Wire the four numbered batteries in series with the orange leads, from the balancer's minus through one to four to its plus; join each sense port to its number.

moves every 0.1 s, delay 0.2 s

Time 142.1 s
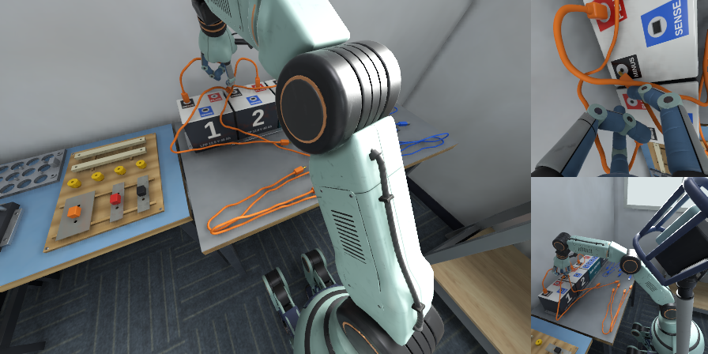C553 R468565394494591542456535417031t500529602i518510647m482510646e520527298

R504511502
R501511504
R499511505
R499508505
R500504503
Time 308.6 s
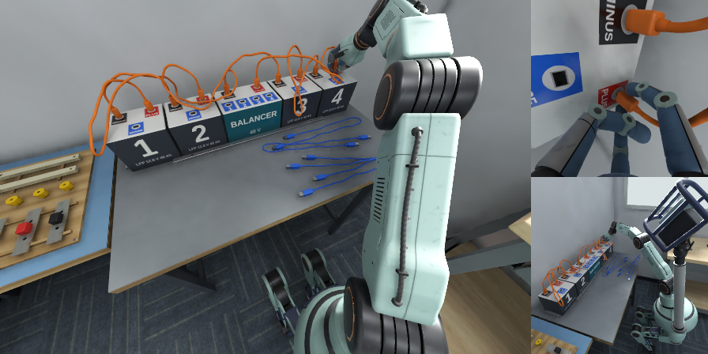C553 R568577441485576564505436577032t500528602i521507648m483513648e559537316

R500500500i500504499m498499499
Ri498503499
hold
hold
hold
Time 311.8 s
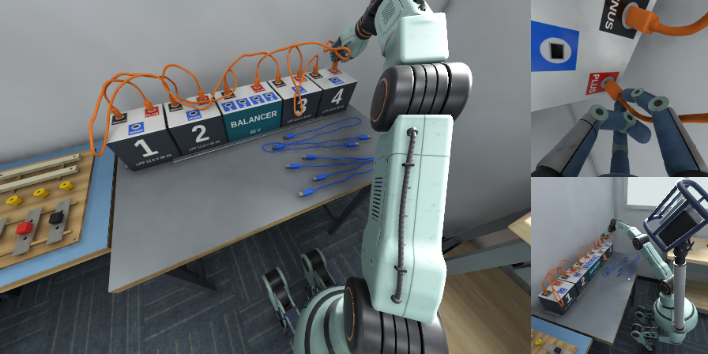C553 R568570443487576564484435574019t500528602i510507648m491507648e560540319

Ri487485491m511486492
Ri486481490m513482490
hold
hold
R501516501
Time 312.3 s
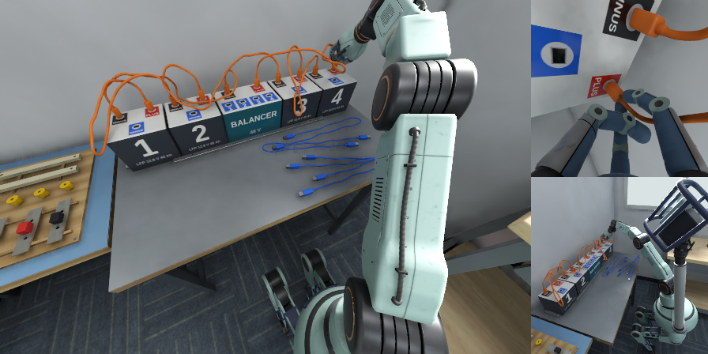C553 R567572443487575565484434573019t500528602i508508647m490508648e559538318

hold
R501512501
R501506501
R501501500
R501496499
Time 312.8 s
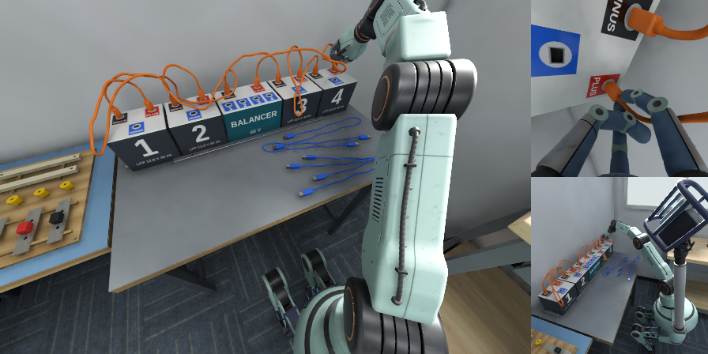C553 R567572443487575565484434573017t500528602i508506647m490506648e559538318

R501496498
R501497498i498505499m506506499
Ri496510498m509511498
Ri495513497m512515497
Ri492511496m513512495
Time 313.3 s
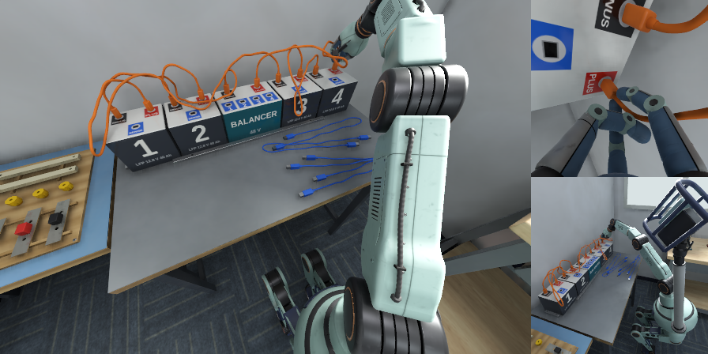C553 R567570443487576563484435574015t500528602i508499647m490499647e560541319

Ri489506495m508503496
Ri492499497m500494499
Ri497494499m497489500
Ri510500500m486496500
Ri510501500
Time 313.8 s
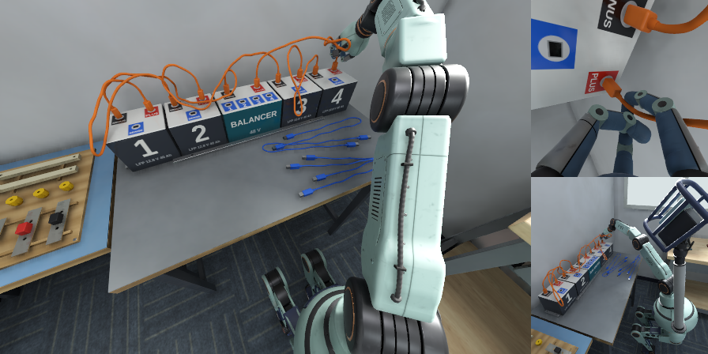C553 R567570442487576563484436575022t500528602i508511646m496514646e560541319

Ri510501500
hold
hold
hold
hold
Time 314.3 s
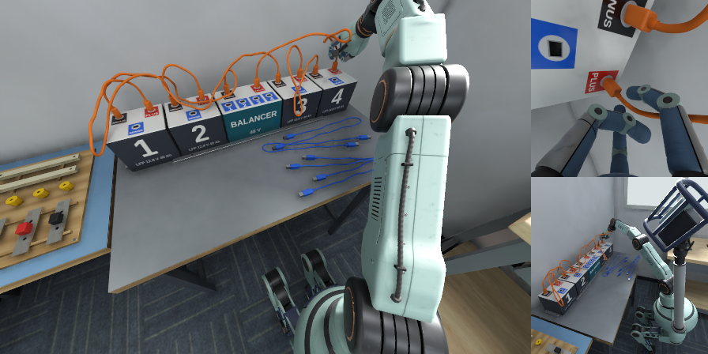C553 R568570442487576563484436575029t500528602i517510646m483510646e560541319

hold
hold
hold
R508499489
R518499477
R527497465
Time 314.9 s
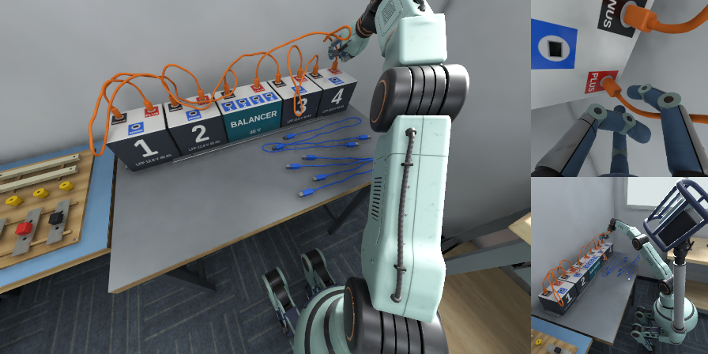C553 R568570442487576563484436575030t500528602i518510646m482510646e560541319

R531498459
R532497456
R529497456
R518498455496502501500
R503499456493505503500
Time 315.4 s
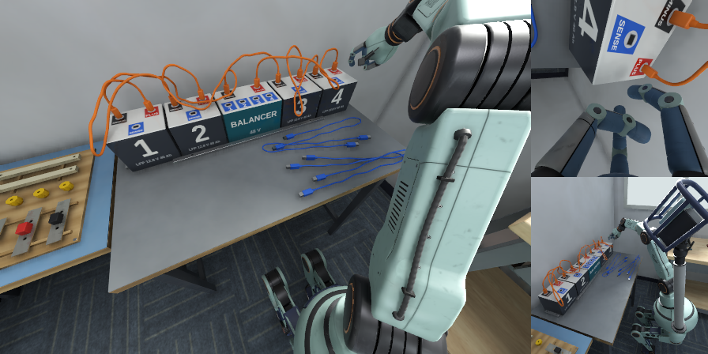C553 R583568422487576564484435574031t500528602i518510647m482510646e560524303

R492501461488510507500
R485502468484514510500
R479504474482515512500
R477505477481515512500
R475505479481516512500
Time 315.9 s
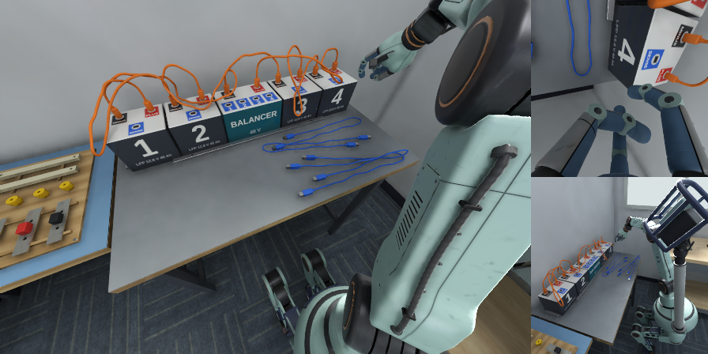C553 R582569401487585551504449586031t500528602i518510647m482510646e555515289

R474506481482516512500
R473507482482515512500
R472508483482515512500
R472509484482515512500
R472509484482515512500
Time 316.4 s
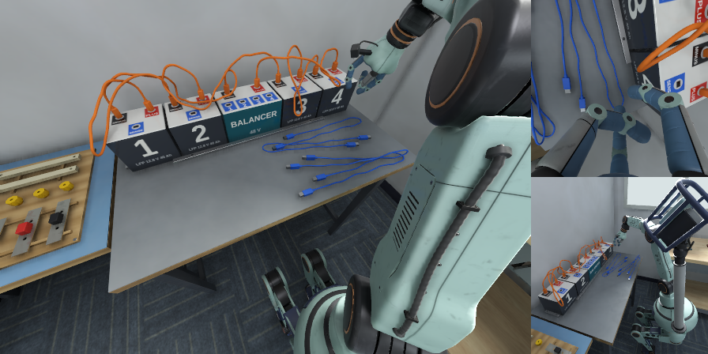C553 R568572388478594525538485591031t500528602i518510647m482510646e553515290

R473510486482515512500
R471511486482515512500
R471511487482515512500
R471512487482516512500
R472514488482516512500
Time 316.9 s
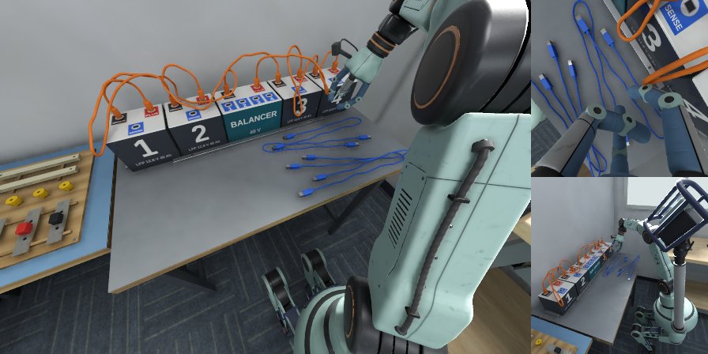C553 R552577379462592502562524574031t500528602i518511647m482510646e553517294

R473515489483515512500
R473516490483515512500
R473518490483516512500
R474520491483515512500
R476521492484514511500
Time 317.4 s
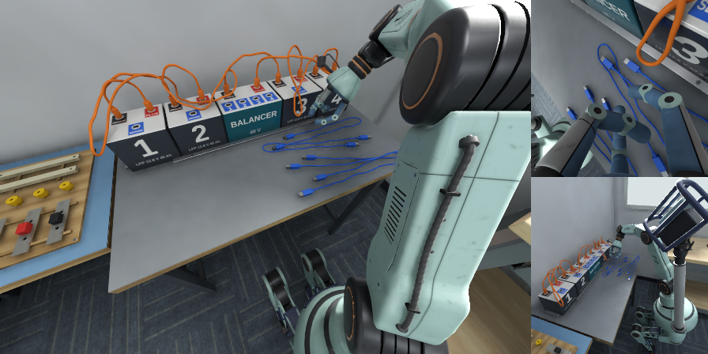C553 R536585372440579487570559539031t500528602i518511647m482510646e552520297

R480521493490509507500
R484520494496504503500
R491512497
hold
hold
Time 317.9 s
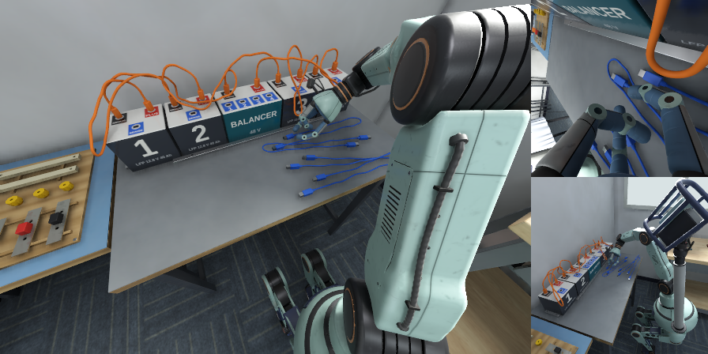C553 R524596368428568484566573514031t500528602i518511647m482510646e551521299

hold
Ri503502500m497502500
hold
Rm497502500
hold
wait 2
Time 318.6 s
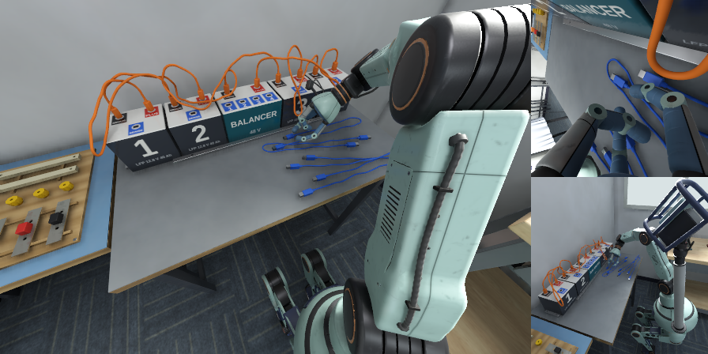C553 R524596368428568484566573515035t500528602i521512647m479512646e551521299

hold
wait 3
R497501499504501499500
R493503499508501498500
R490503497512502497500
R488504497514503496500
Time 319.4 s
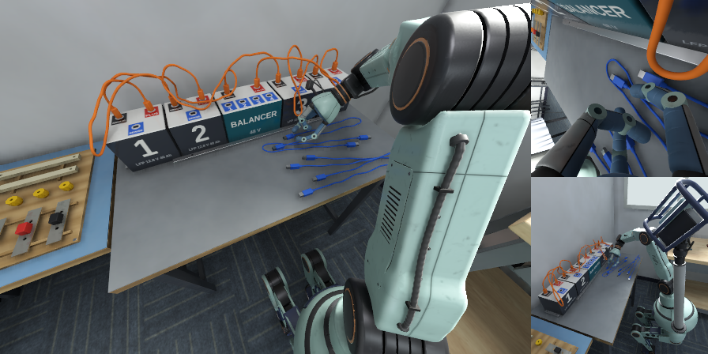C553 R524596368429569486567573516036t500528602i521513647m479512646e550520298

R488504497515503495500
R489505497515503495500
R491507497515503496500
R493510497514503496500
R497512498509502497500
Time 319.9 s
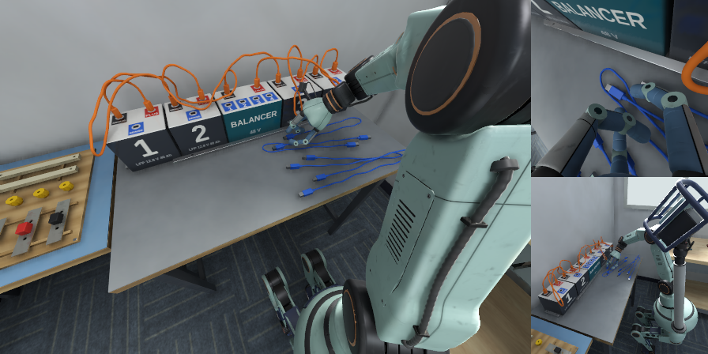C553 R518599368433574508573562530036t500528602i521513647m479513646e546513286

R499513499
R500509500
hold
hold
hold
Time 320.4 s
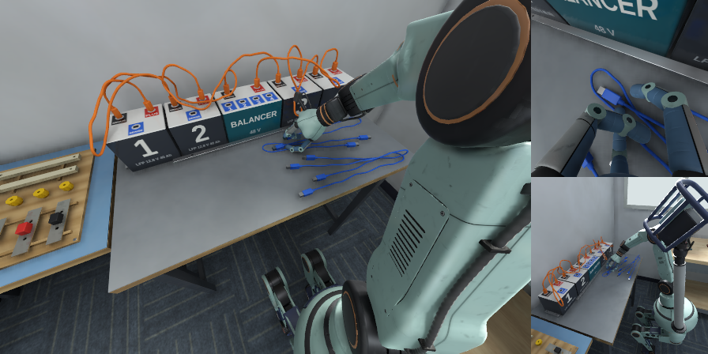C553 R516604367437575520576554536035t500528602i521513647m479512646e544511281

R500501497
R500501492
R501501489
R502501488
R501500492
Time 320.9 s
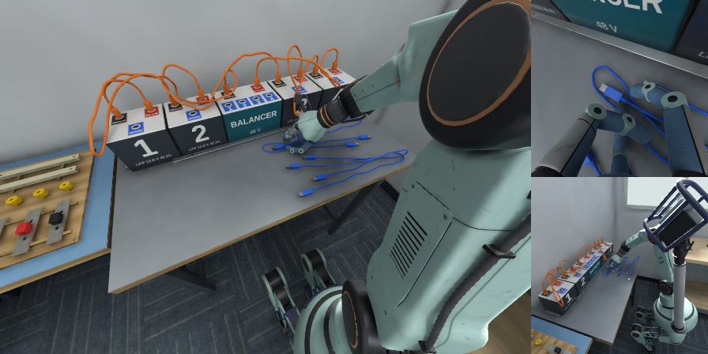C553 R516605365437575520576554536034t500528602i521513647m482512645e544511280

hold
hold
hold
R499497501498499500500
R497494502495498501500
R495495503491496502500
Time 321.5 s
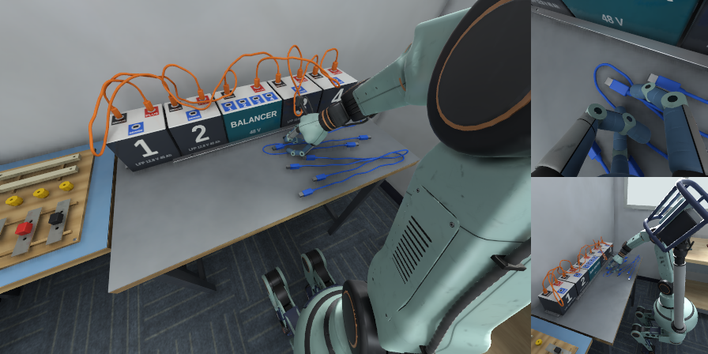C553 R517605362437575520576554536034t500528602i521513647m482512645e544510277

R494498504488494502500
R494500504486494502500
R494500504486494502500
R494500504486494502500
R494501504486494502500
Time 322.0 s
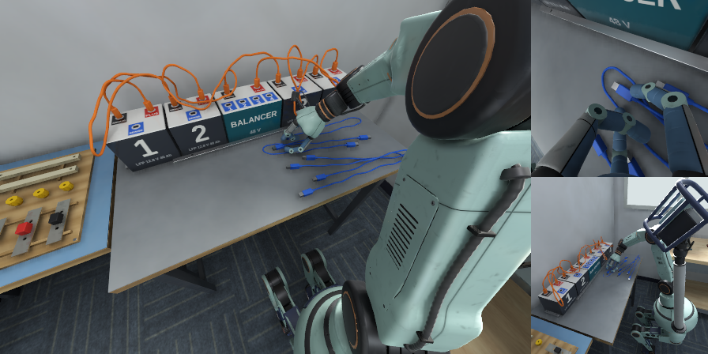C553 R514603363434575501572562532036t500528602i521513647m479513646e545514286

R495501503488495502500
R497501502492497502500
R498500501496498501500
hold
R500500500
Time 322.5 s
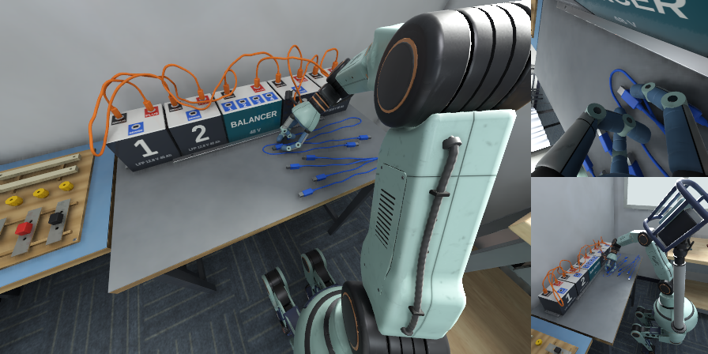C553 R511603364433571478567571523036t500528602i521513647m479513646e546521299

hold
Ri497498500m503498500
hold
hold
hold
hold
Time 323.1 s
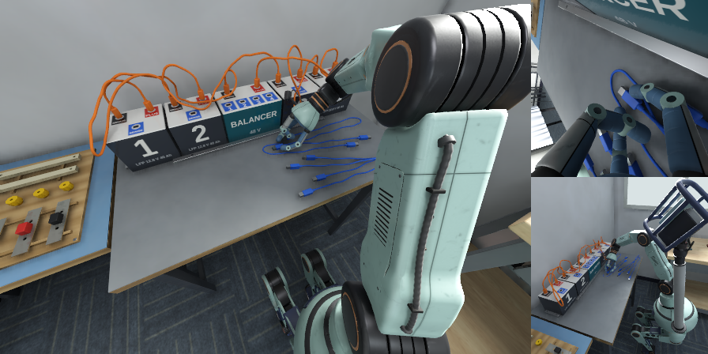C553 R511603364433571477567571523034t500528602i520512647m480512646e546522300

hold
hold
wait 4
Ri498499500m501499500
hold
hold
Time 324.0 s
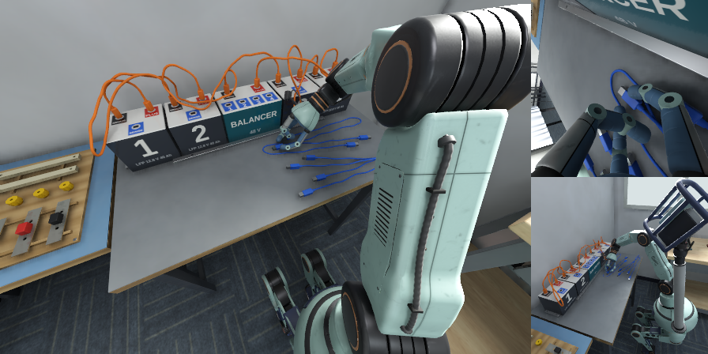C553 R511603364433571477567571523031t500528602i518511647m482511646e546522300

hold
hold
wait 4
R500505500
R500509500
R500508498
